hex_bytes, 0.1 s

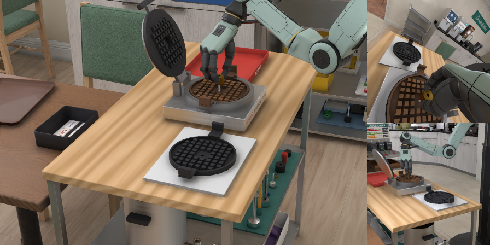R 92 802 1774, 0 100 0, -77 0 -64, 22, tips 19 36 148, 31 77 150, 8 77 150, -14 51 68. Base. Camera 1785, -1 48 88, 100 3 0

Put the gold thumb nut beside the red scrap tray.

7F172F7A080180A92FEF7800800800800800800800800800800800800800800800
